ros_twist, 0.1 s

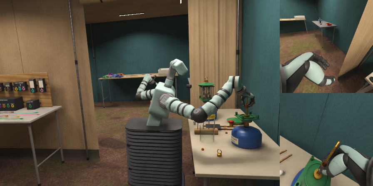R 628 -305 267, 0 37 -93, 100 -1 -1, 13, tips 13 24 104, 17 49 105, 3 50 105. L -2 621 228, 65 -20 -74, -7 -98 19, 30, tips 13 -18 104, 18 -61 105, 3 -60 105. Base. Camera 217 -1738 638, -19 97 -18, 98 18 -7

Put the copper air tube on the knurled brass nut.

right_twist: {linear: {x: 0.004, y: 0.001, z: -0.013}, angular: {x: 0.04, y: -0.02, z: 0.00}}
right_gripper: {position: 0.000}
right_thumb: {thumb_x: 0.000, thumb_y: 0.000, thumb_z: 0.000}
right_index: {index_x: 0.000, index_y: 0.000, index_z: 0.000}
right_middle: {middle_x: 0.000, middle_y: 0.000, middle_z: 0.000}
left_twist: {linear: {x: 0.000, y: 0.000, z: 0.000}, angular: {x: 0.00, y: 0.00, z: 0.00}}
left_gripper: {position: 0.030}
left_thumb: {thumb_x: 0.000, thumb_y: 0.000, thumb_z: 0.000}
left_index: {index_x: 0.000, index_y: 0.000, index_z: 0.000}
left_middle: {middle_x: 0.000, middle_y: 0.000, middle_z: 0.000}
cmd_vel: {linear: {x: 0.000, y: 0.000}, angular: {z: 0.00}}
